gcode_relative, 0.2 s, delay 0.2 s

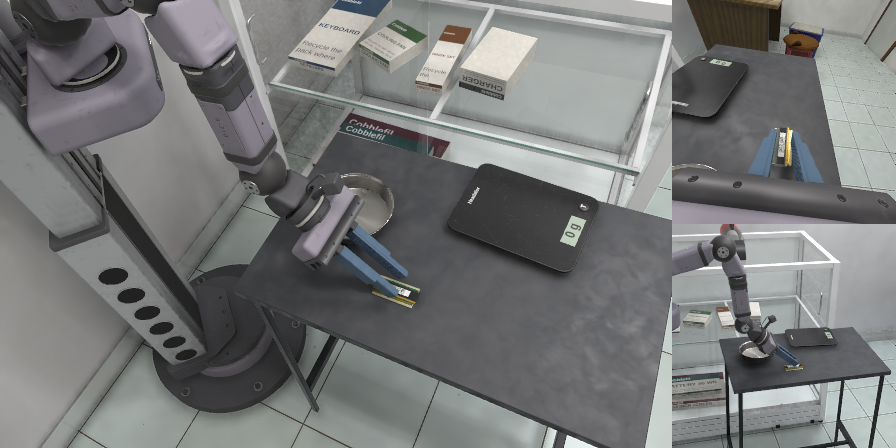R 401 -433 35, 50 -56 -66, -74 -67 0, 26. Camera 257 -838 787, 10 59 -80, 93 -34 -13

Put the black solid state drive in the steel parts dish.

G91 G1 X-0.6 Y-0.4 Z-5.1
